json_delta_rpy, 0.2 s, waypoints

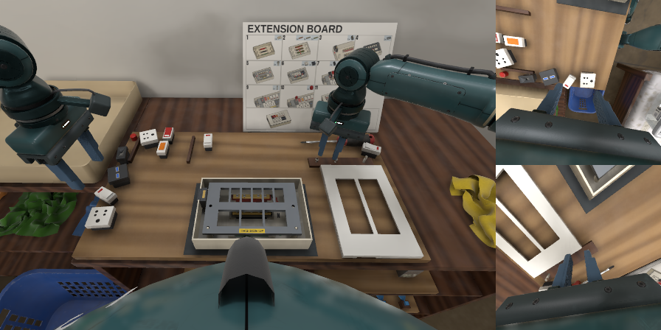R 519 -198 82, -1 -1 -100, 38 92 -1, 23. L 397 297 164, -1 0 -100, -99 11 0, 58. Base. Head 0 49. Camera 107 0 504, 66 0 -75, 0 -100 0

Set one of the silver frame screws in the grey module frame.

{"right": {"position": {"x": 13.0, "y": 10.0, "z": -9.0}, "rotation": {"roll": 0.0, "pitch": 0.0, "yaw": 14.0}}, "left": {"position": {"x": 0.1, "y": 0.0, "z": -0.1}}, "head": {"pan": -0.1, "tilt": 0.0}}
